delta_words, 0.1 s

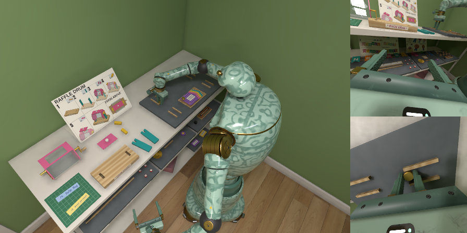R -59 1098 1091, 0 100 0, -71 0 70, 24. L -101 1157 378, -36 7 93, 93 4 36, 110. Base. Camera 1132, 3 75 66, 100 -4 0

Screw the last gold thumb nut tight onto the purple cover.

R right 4 up 14 ccw 1 close 6 L right 0
